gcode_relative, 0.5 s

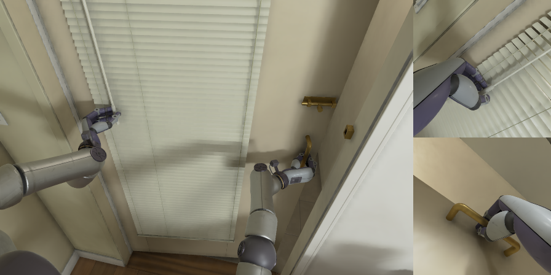R 868 -211 1002, 100 4 -1, 4 -100 1, 0, tips 15 47 135, 23 55 138, 5 54 137, -12 52 134. L 577 428 1192, 98 -18 0, -18 -98 0, 19, tips 17 -34 136, 24 -69 138, 5 -70 137, -13 -69 133. Camera 39 -173 1776, 66 31 -68, 43 -90 1

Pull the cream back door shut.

T1 G91 G1 X-6.7 Y-1.5 Z-0.1
T2 G91 G1 X-12.0 Y2.0 Z-0.1 A0.0 B0.0 C0.0 S21.7
